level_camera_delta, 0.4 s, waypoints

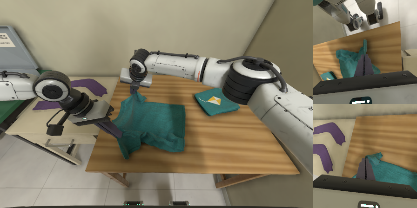R -127 425 465, -30 87 38, 95 30 6, 2. L -152 424 213, 36 93 -2, -93 36 8, 3. Base. Head 0 49. Camera 542, 0 75 66, 100 0 0

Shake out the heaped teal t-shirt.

R467532502503499503498 L466532502499500499502 B500500500
